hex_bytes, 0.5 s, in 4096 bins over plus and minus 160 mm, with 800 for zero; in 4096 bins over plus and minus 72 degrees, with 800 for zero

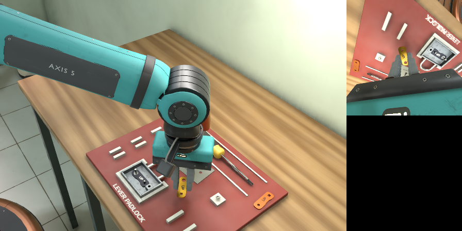R 17 586 479, 0 100 0, -99 0 16, 17. Camera 641, 0 64 76, 100 0 0

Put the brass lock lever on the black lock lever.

640BBD8647FF805417ED2
